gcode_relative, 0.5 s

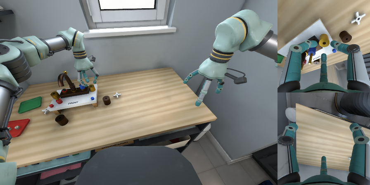R 440 -283 201, 0 0 -100, 0 100 0, 142, tips 0 -82 147, 71 41 147, -71 41 147. L 604 296 129, -15 0 -99, 20 -98 -3, 42, tips 0 30 146, 25 -15 146, -25 -15 147. Base. Camera 110 -3 510, 72 -1 -69, -1 -100 0

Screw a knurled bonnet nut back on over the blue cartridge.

T1 G91 G1 X-0.6 Y0.6 Z0.4
T2 G91 G1 X-0.1 Y0.2 Z-1.7 A0.0 B0.0 C0.0 S43.2
